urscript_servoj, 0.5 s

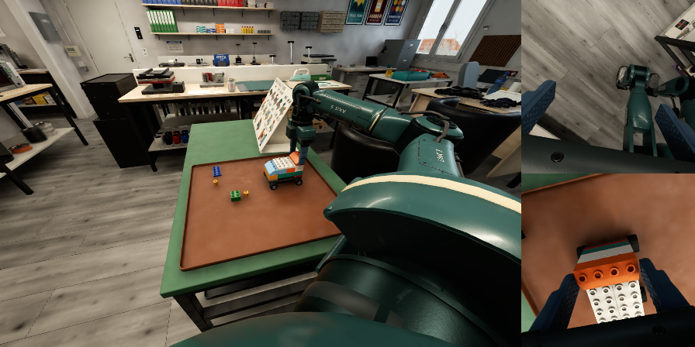R joints 83 85 -74 91 -91 99 -55, 391 -529 969, 0 0 -100, -87 49 0, 68. L joints 133 90 -109 137 108 -106 50, 271 331 1023, 1 0 -100, 1 -100 0, 110. Torso joints 356. Base. Head -44 37. Camera 92 -60 1298, 57 -55 -60, -69 -72 0
servoj([1.4420, 1.4907, -1.2906, 1.5872, -1.5828, 1.7247, -0.9643]) # right
rq_move(98) # right
servoj([2.3231, 1.5630, -1.9002, 2.3875, 1.8867, -1.8422, 0.8762]) # left
rq_move(0) # left
set_torso([0.356])
set_base([0.000, 0.000, 0.0000])
set_head([-0.7661, 0.6490])

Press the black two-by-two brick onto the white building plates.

servoj([1.4515, 1.4851, -1.2788, 1.5786, -1.5828, 1.7513, -0.9667]) # right
rq_move(87) # right
set_base([0.000, 0.000, 0.0001])
